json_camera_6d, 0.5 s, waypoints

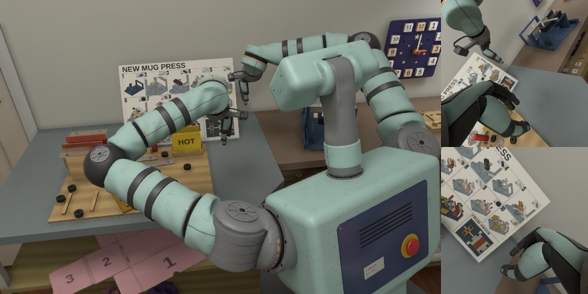R 83 -163 1191, 4 84 55, -16 -54 83, 11, tips 13 23 105, 13 56 105, 6 37 63. L 15 -28 989, 3 84 55, -17 54 -82, 33, tips 12 -17 105, 18 -62 105, 4 -62 105. Base. Camera 688, -3 -84 -54
{"right": {"position": [0.083, -0.163, 1.191], "rotation": [-0.986, 0.119, -0.117, -0.163, -0.536, 0.829], "gripper": 0.011, "thumb": [0.013, 0.023, 0.105], "index": [0.013, 0.056, 0.105], "middle": [0.006, 0.037, 0.063]}, "left": {"position": [0.015, -0.028, 0.989], "rotation": [0.984, 0.069, -0.164, -0.175, 0.542, -0.822], "gripper": 0.033, "thumb": [0.012, -0.017, 0.105], "index": [0.018, -0.062, 0.105], "middle": [0.004, -0.062, 0.105]}, "base": [0.000, 0.000, 0.000]}

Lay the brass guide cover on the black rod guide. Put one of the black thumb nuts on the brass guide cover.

{"right": {"position": [0.086, -0.164, 1.195], "rotation": [-0.986, 0.114, -0.120, -0.163, -0.532, 0.831], "gripper": 0.011, "thumb": [0.013, 0.023, 0.105], "index": [0.012, 0.055, 0.105], "middle": [0.006, 0.037, 0.063]}, "left": {"position": [0.018, -0.030, 0.993], "rotation": [0.984, 0.072, -0.162, -0.175, 0.537, -0.825], "gripper": 0.033, "thumb": [0.012, -0.016, 0.105], "index": [0.018, -0.063, 0.105], "middle": [0.003, -0.062, 0.105]}, "base": [0.021, 0.065, 0.071]}
